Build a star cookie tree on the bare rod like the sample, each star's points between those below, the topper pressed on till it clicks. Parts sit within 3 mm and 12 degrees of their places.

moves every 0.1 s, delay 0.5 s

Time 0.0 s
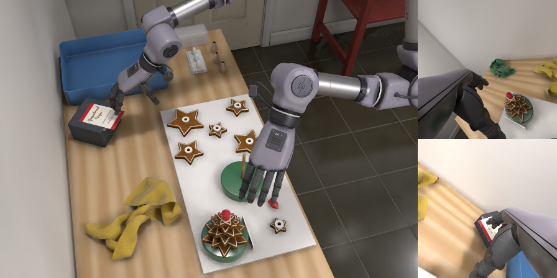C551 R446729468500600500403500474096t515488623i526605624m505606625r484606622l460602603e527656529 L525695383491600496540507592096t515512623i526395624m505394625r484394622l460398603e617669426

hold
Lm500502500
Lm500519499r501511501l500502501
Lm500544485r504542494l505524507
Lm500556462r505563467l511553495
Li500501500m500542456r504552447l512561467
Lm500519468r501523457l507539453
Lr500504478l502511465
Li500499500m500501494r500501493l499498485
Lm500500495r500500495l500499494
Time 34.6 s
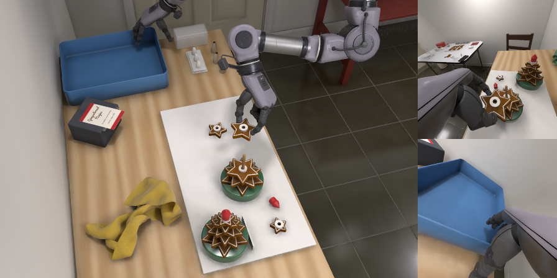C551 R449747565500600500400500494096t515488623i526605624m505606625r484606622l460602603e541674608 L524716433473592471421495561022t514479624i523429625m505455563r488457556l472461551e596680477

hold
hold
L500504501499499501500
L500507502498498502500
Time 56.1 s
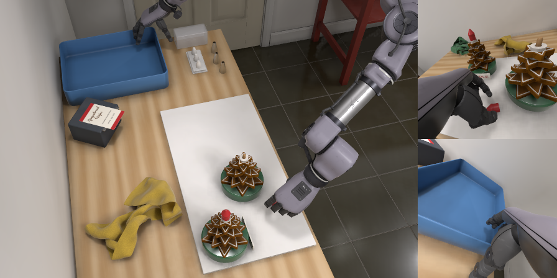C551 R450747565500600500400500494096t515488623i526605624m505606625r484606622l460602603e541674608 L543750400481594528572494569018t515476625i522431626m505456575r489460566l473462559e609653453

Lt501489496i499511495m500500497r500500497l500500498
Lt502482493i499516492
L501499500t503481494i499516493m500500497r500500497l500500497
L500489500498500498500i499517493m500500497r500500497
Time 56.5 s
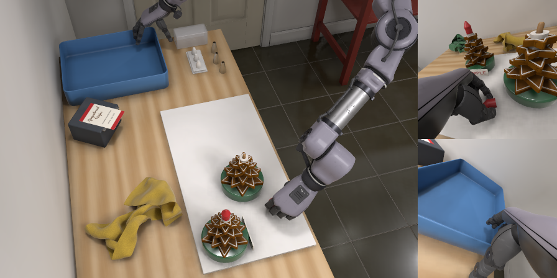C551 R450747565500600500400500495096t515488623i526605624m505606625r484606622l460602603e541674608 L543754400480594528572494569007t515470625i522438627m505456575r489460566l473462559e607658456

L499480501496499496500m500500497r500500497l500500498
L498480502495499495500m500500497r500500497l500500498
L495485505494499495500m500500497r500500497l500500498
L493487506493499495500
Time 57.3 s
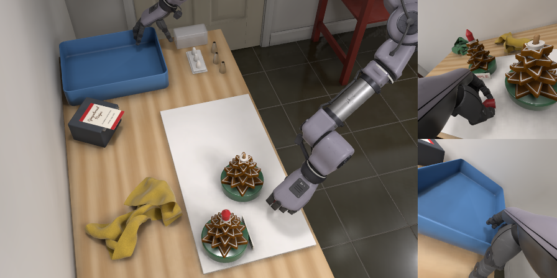C551 R450747565500600500400500494096t515488623i526605624m505606625r484606622l460602603e541674608 L543748400486596523571494570005t513468624i522441625m505456569r489460561l473462555e613651453

L490479507486497489500
L490479508486497488500m500499499r500499499l500499499
L491480508486497488500
L490481508486497488500
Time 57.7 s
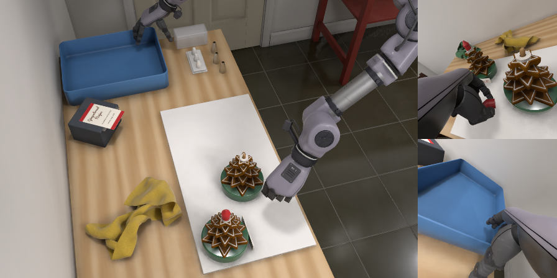C551 R450747565500600500400500494096t515488623i526605624m505606625r484606622l460602603e541674608 L540740403498600507568496573005t513468624i522441625m505456565r488459557l473461553e618647452

L490482508486497487500
L490484509487497487500
L489485510487497488500
L488487510486497488500
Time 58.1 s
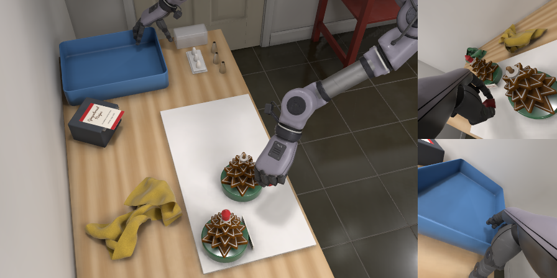C551 R450747565500600500400500495096t515488623i526605624m505606625r484606622l460602603e541674608 L537732405513599489565500576005t514468624i522441625m505456563r488458556l472460551e616646451

L488489510486497487500
L488491510486497487500
L487493510486497487500
L486496511486498487500
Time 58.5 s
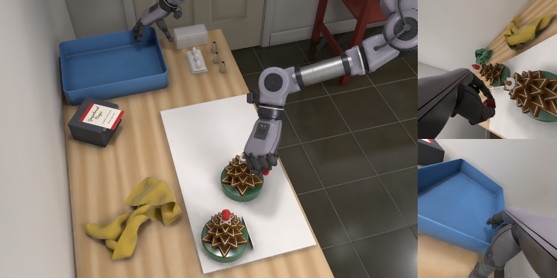C551 R450747565500600500400500495096t515488623i526605624m505606625r484606622l460602603e541674608 L533723408533589468561505579005t514468624i522441625m505455563r488458556l472460551e610665461

L485498512486498487500
L485501512486497487500
L486503512487497488500
L488504510490498491500
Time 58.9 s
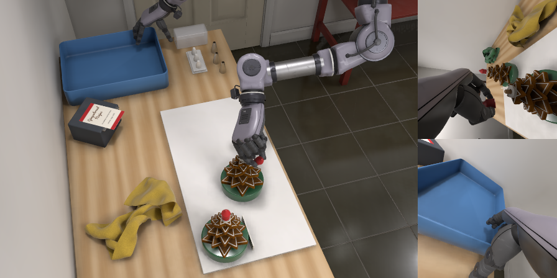C551 R450747565500600500400500495096t515488623i526605624m505606625r484606622l460602603e541674608 L529717411547576455559511580005t514468624i522441625m505455563r488458556l472460551e600677472

L492503506494499494500
L496502502
L499502501
L500501500500501500500
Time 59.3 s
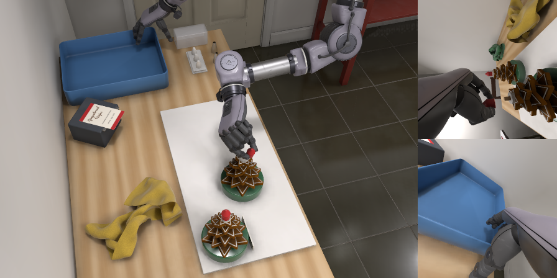C551 R450747565500600500400500495096t515488623i526605624m505606625r484606622l460602603e541674608 L523715416562555444558516580005t514468624i522441625m505455563r488458556l472460551e585685486

hold
hold
hold
L502505501495500500500
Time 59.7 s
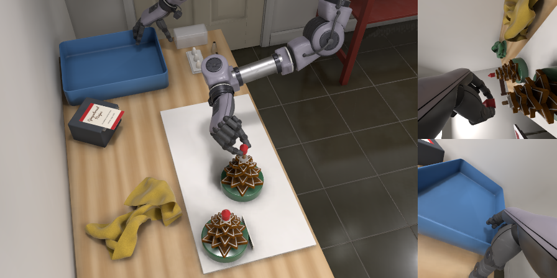C551 R449747565500600500400500494096t515488623i526605624m505606625r484606622l460602603e541674608 L520716418568543440558519579005t514468624i522441625m505455563r488458556l472460551e577687492

L503510502491500500500
L502511503493500500500t506482494r500499500
L501508500t505486496i499513496
L500507499t501495499i499504499r500500501
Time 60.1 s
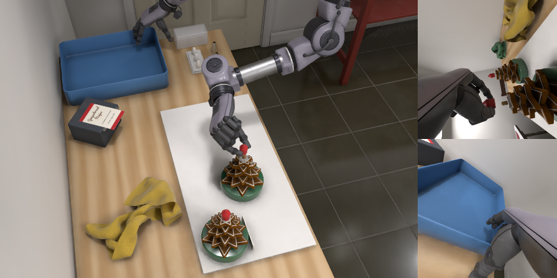C551 R450747565500600500400500494096t515488623i526605624m505606625r484606622l460602603e541674608 L520716418567543440558519579005t514468624i522441625m505455563r488458556l472460551e577687492

L500508500t499500500i500500499r500501500
L500507500t499500500i500499500
L500504500t500501500
Li500499500
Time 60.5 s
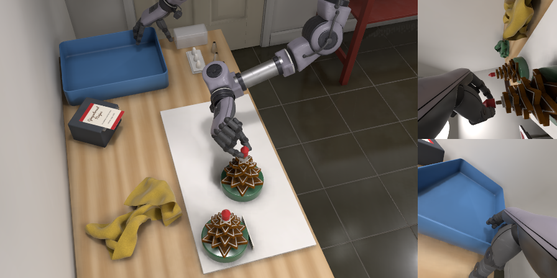C551 R449747565500600500400500494096t515488623i526605624m505606625r484606622l460602603e541674608 L521719419568537436558526577005t515468624i522441625m505455563r488457556l472460551e577688494

Lt500503500i500498500
Lt501506499i501494499m500501503r500501503l500501502
Lt501504500m500501507r500501505l501502505
Li500496500m500502508r500502506l501502506
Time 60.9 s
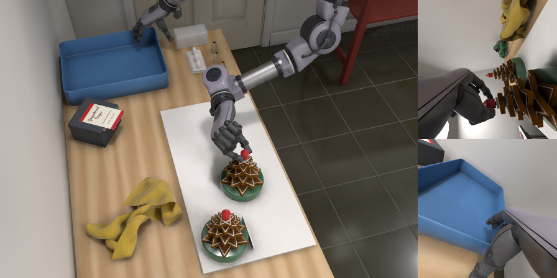C551 R450747565500600500400500494096t515488623i526605624m505606625r484606622l460602603e541674608 L521722419568537436558526577008t513470625i522439626m505455563r488458556l472460551e576688495

L500497500m500500506r500501506l500501505
L500487500m500500504r500501505l500500504
L500478499m500500503
L500477499501498504500m500500502r500500502
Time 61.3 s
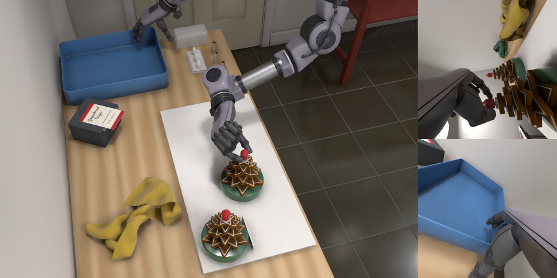C551 R450747565500600500400500494096t515488623i526605624m505606625r484606622l460602603e541674608 L521722419567537436558526577013t514474624i522435625m505456565r488459557l472461552e576688495

L501481499501495509500
L501487498501493512500
L501493498502492514500
L501496498502492515500
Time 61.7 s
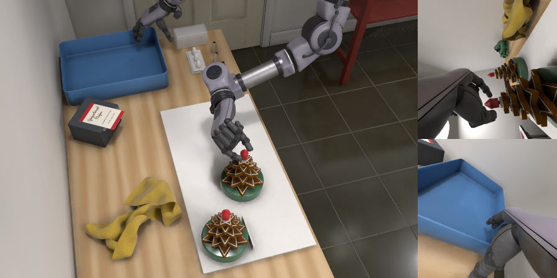C551 R450747565500600500400500494096t515488623i526605624m505606625r484606622l460602603e541674608 L521719419567537436558526577015t514475625i522433625m505457572r489460564l473462558e577688494

L502496497502492516500
L502496497502491517500
L502497498502491517500
L502497498502491517500
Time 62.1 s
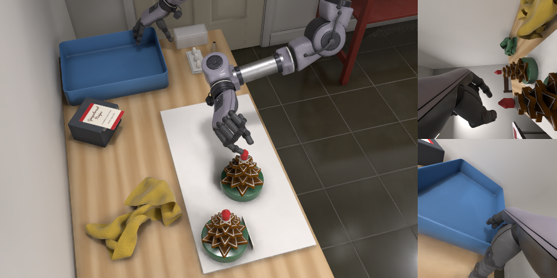C551 R450747565500600500400500494096t515488623i526605624m505606625r484606622l460602603e541674608 L521712418565550443546533582015t514475625i522433625m505457574r489460566l473462559e578686491

L503498497502491516500
L503498497502491516500
L502498498502492516500
L503498498502492517500
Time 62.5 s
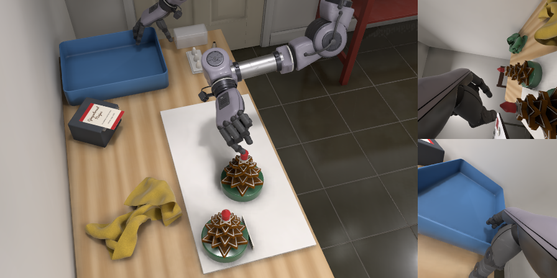C551 R450747565500600500400500494096t515488623i526605624m505606625r484606622l460602603e541674608 L522711418559565452529539587015t514475625i522433625m505457574r489460566l473462559e578685489

L504499498502492516500
L503498498502491516500
L503498498502491516500
L503498498502491517500
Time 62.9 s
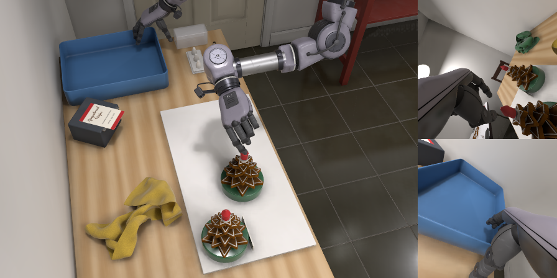C551 R450747565500600500400500494096t515488623i526605624m505606625r484606622l460602603e541674608 L522711417546580461507541591015t514475625i522433625m505457574r489460566l473462559e579684485

L503499498502492516500
L504499498503492516500
L504499498503491517500
L503499498502491517500
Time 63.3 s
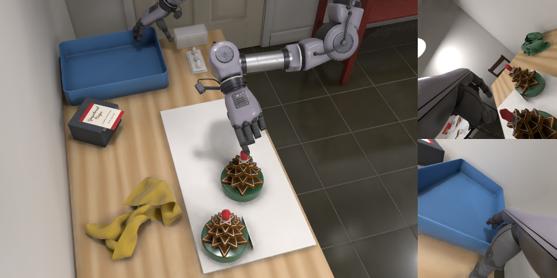C551 R450747565500600500400500494096t515488623i526605624m505606625r484606622l460602603e541674608 L523711417529590468485537592015t514475625i522433625m505457574r489460566l473462559e583682481

L503500498502492516500
L504500498502492516500
L504500498502492516500
L503500499502492516500
